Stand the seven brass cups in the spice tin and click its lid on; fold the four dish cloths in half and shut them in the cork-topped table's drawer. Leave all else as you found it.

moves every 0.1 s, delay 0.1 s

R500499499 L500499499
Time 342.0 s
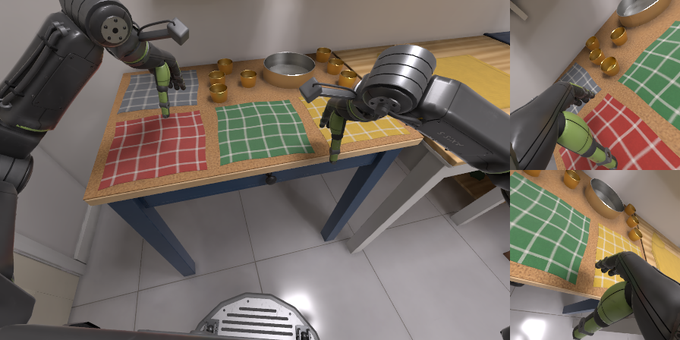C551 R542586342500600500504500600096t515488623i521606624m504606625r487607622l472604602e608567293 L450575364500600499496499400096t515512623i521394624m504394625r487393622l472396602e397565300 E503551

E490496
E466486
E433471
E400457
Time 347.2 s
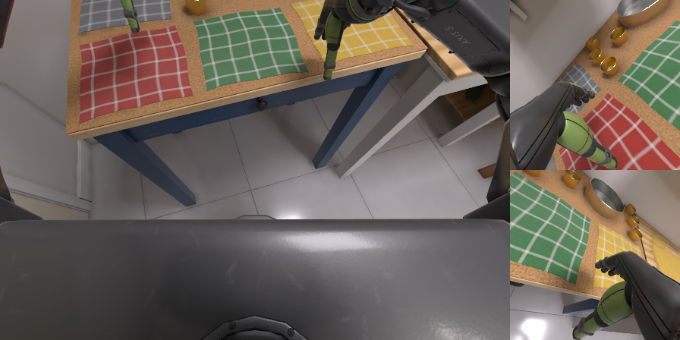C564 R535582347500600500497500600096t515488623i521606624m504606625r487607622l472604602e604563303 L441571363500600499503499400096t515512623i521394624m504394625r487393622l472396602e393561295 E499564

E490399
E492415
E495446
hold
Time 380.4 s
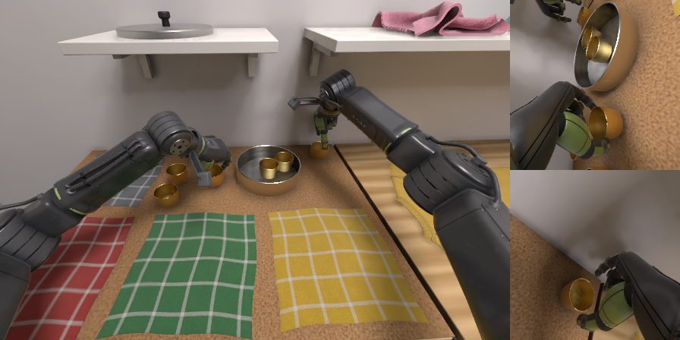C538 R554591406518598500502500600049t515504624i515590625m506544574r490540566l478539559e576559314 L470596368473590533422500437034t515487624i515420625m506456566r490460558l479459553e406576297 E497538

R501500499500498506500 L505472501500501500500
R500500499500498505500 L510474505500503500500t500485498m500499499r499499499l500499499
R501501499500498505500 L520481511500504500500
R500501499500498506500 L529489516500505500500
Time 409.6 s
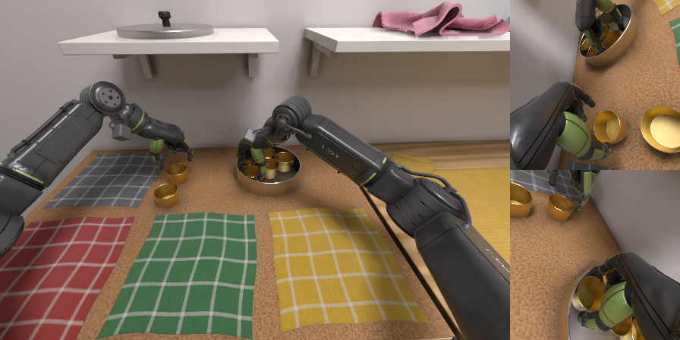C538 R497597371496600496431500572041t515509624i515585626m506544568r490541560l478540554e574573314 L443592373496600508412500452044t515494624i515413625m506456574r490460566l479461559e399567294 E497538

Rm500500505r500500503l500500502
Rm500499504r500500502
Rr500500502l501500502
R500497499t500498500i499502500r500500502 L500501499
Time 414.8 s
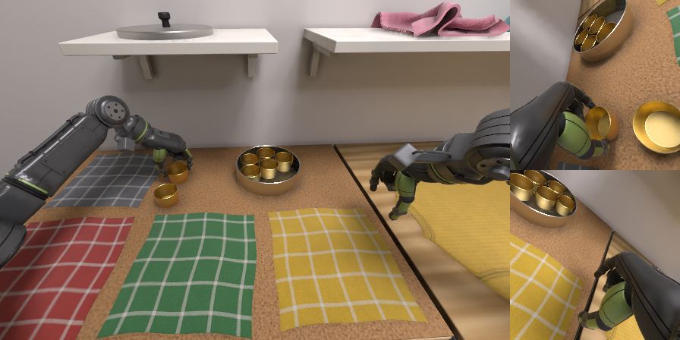C538 R567583329500600501493499600043t515507624i515586626m506544574r490540566l478540559e629563267 L442599373496600507412500452034t515488624i515421625m506456566r491460559l479460553e398571293 E497538

L500487499m500500497r499499498l500499498
L500479499
L501474499
L505472498500501500500m500499499r500499499l500499499
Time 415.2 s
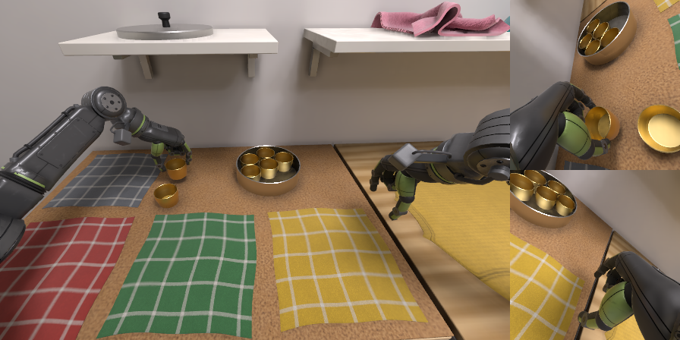C538 R567583329500600501493499600043t515507624i515586626m506544574r490540566l478540559e629563267 L442591373496600508412500452034t515488624i515421625m506456564r490459557l478459552e399567294 E497538

L511476496500502500500
L521484493500503500500
L531491491500503500500r500499499
L538496489500504500500e509497506
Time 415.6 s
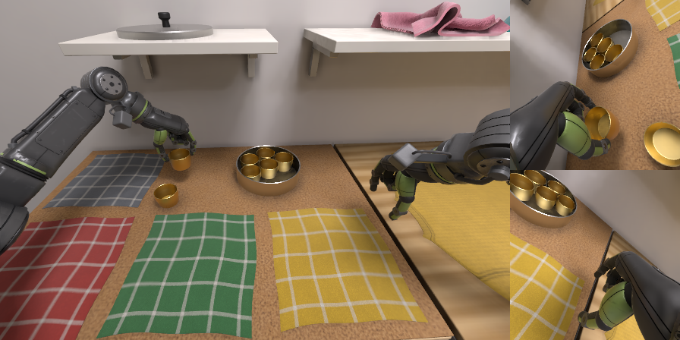C538 R567583329500600501493499600043t515507624i515586626m506544574r490540566l478540559e629563267 L449585372496600508411500455035t515488624i515421625m506455563r490458556l478458551e401564296 E497538

L542498488500505500500e512500507
L544498488500505500500e515501508
L544498488500505500500e517500509
L543498489500505499500
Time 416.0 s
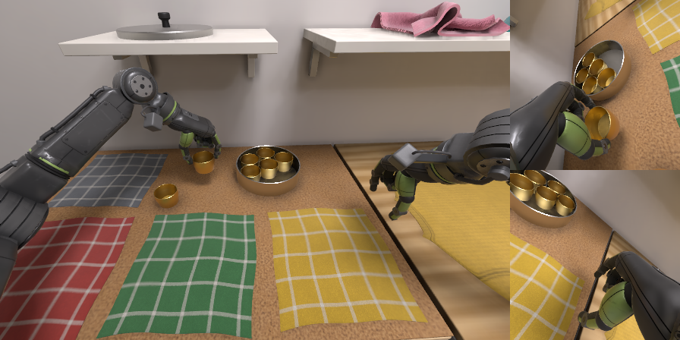C538 R567583329500600501493499600043t515507624i515586626m506544574r490540566l478540559e629563267 L469584367496600508408500462035t515488624i515421625m506455563r490457556l478458551e408564300 E497538

L543499490500505499500
L544499492501505500500
L545498494501505500500
L543498497500505499500
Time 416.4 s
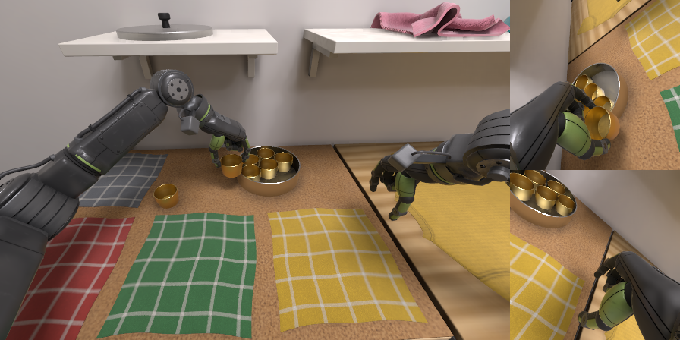C538 R567583329500600501493499600043t515507624i515586626m506544574r490540566l478540559e629563267 L486584364497600508405500468035t515488624i515421625m506455563r490457556l478458551e415564304 E497538

L541498499500505499500
L536499499500504500500
L531500499500503500500
L522502499501503500500
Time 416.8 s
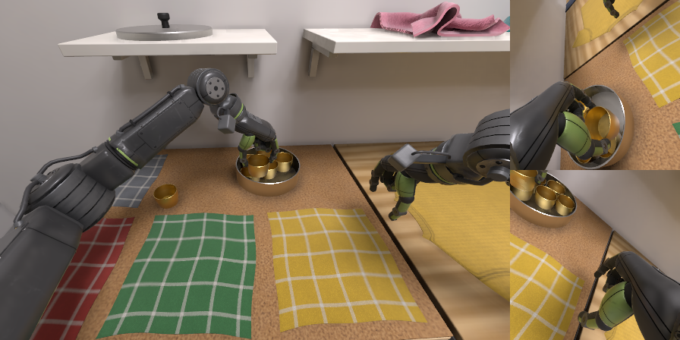C538 R567583329500600501494499600043t515507624i515586626m506544574r490540566l478540559e629563267 L505584364498600508403500475035t515488624i515421625m506455563r490457556l478458551e431562309 E497538

L515505499
L507510499e504502501
R499499499 L501513499
L499512499
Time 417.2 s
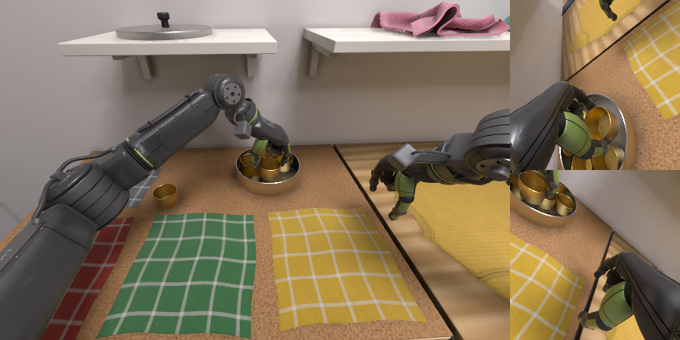C538 R567583329500600501493499600043t515507624i515586626m506544574r490540566l478540559e629563268 L509588364498600509403500476035t515488624i515421625m506455563r490457556l478458551e434563309 E497538

L499510499
hold
hold
hold
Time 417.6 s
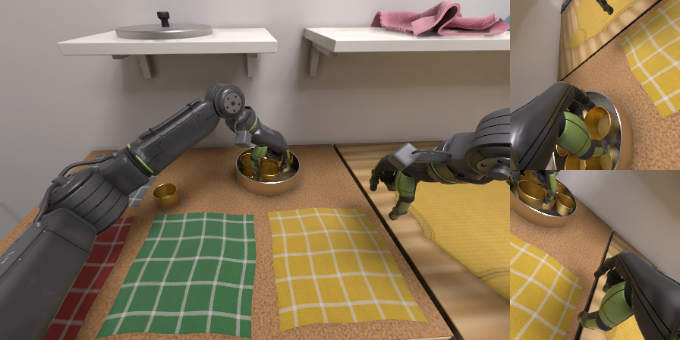C538 R567583329500600501493499600043t515507624i515586626m506544574r490540566l478540559e629563268 L509591364498600509403500476035t515488624i515421625m506455563r490457556l478458551e433565309 E497538

hold
L499499499
L498499499
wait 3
L500502500
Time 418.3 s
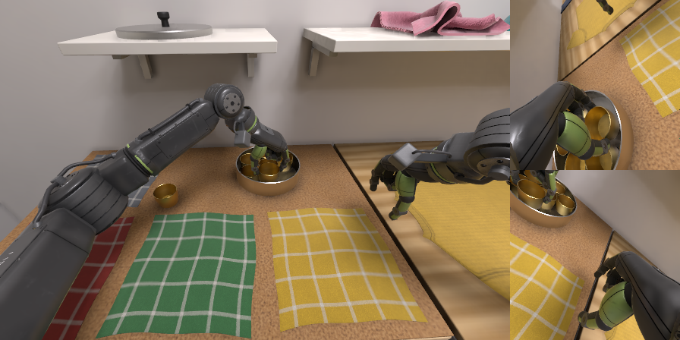C538 R567583329500600501493499600043t515507624i515586626m506544574r490540566l478540559e629563267 L509591364498600509403500476035t515488624i515421625m506455563r490457556l478458551e433565309 E497538

L500505500499501500500
L500507499
L499508499
L499508499
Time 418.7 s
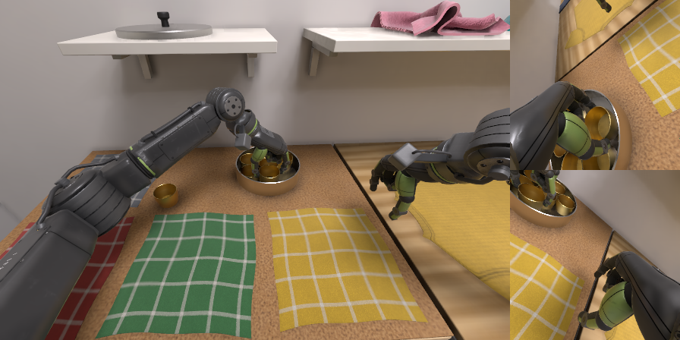C538 R567583329500600501493499600043t515507624i515586626m506544574r490540566l478540559e629563267 L509594364498600508403500477035t515488624i515421625m506455563r490457556l478458551e433567309 E497538

L499508499
L499507499
L499506499
hold
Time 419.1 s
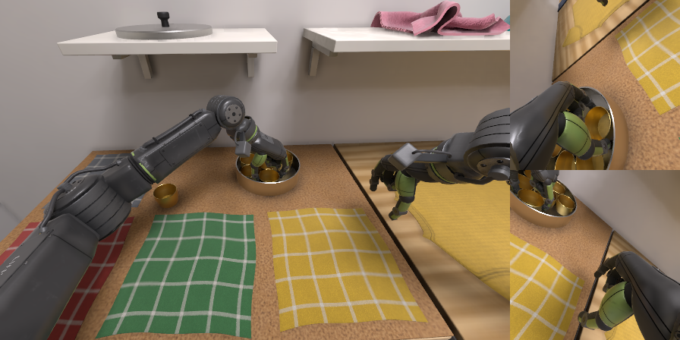C538 R567583329500600501493499600043t515507624i515586626m506544574r490540566l478540559e629563268 L509598364498600508403500477035t515488624i515421625m506455563r490457556l478458551e433569309 E497538

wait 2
L499500499t501492499i501508499
Lt500499500i500500501
Lt500502500i500498500
Lt500504500i500496500
Lt500504500
Li500497500m500500501
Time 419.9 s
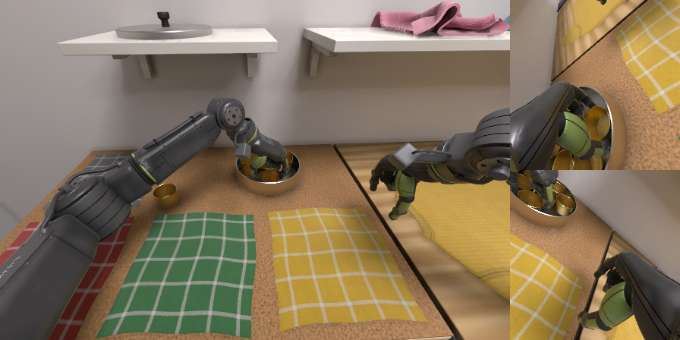C538 R567583329500600501493499600043t515507624i515586626m506544574r490540566l478540559e629563268 L509598364498600508403500477039t515491624i515417625m506455563r490457556l478458551e433569309 E497538

Lt500501500m500501505r500502503l500500503
Lt500499500m500500506r500502506l501502505
Lm500500506r500501505l501502506
Lm500500506r500500503l500501503
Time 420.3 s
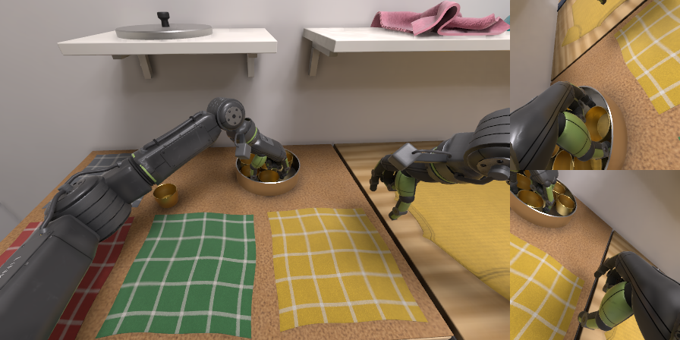C538 R567583329500600501493499600043t515507624i515586626m506544574r490540566l478540559e629563268 L509598364498600508403500477041t515492624i515415626m506456569r490459561l479460556e433569309 E497538

Lm500501505r500500502l500500502
Lr500500502l500500502
Lr500500502
L499496499t500501500i500498500r500500502
L499491499r500500502l500501501
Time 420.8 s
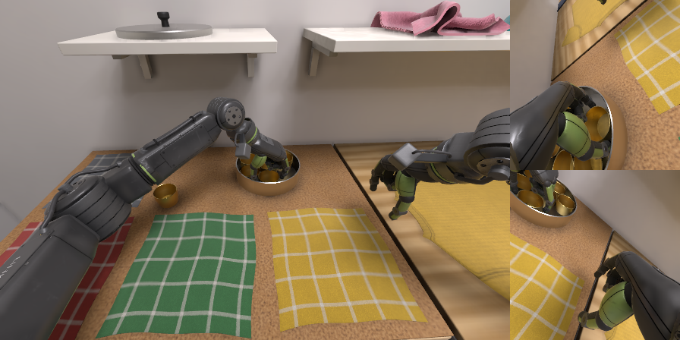C538 R567583329500600501493499600043t515507624i515586626m506544574r490540566l478540559e629563268 L509598364498600508403500477040t515492624i515415626m506457574r490459564l478460558e433569309 E497538

L499486499r500500502
L499482499
L497481498501499500500
L492482498501497500500
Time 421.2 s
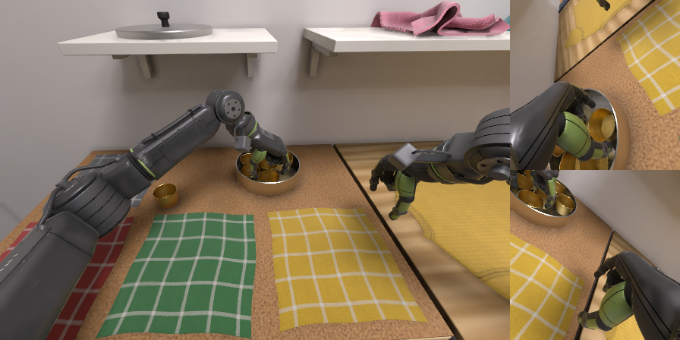C538 R567583329500600501493499600043t515507624i515586626m506544574r490540566l478540559e629563267 L509592364498600508403500477042t515492624i515414626m506457574r490459566l478461559e433565309 E497538

L486487497500494500500
L480492495501492500500
L474497494501490501500
L467499493501488501500e469500492
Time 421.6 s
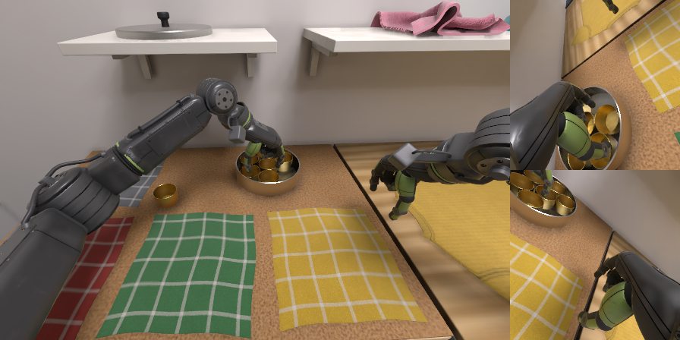C538 R567583329500600501493499600043t515507624i515586626m506544574r490540566l478540559e629563268 L504588363497600509405500470042t515492624i515414626m506457574r490459566l478461559e428565308 E497538

L464499493501486501500e464499488
L462499492502485501500
L462499492502485501500
L461499492501485501500
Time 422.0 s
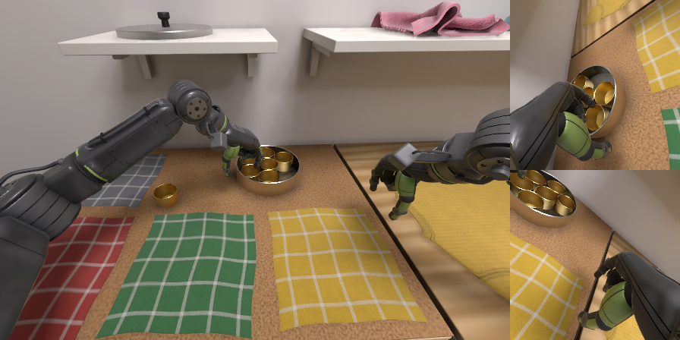C538 R567583329500600501493499600043t515507624i515586626m506544574r490540566l478540559e629563267 L487588360493599511414499449042t515492624i515414626m506457574r490459566l478461559e411565302 E497538

L461499492501485501500
L462500492501485501500
L463499492502486501500
L463499493502486501500
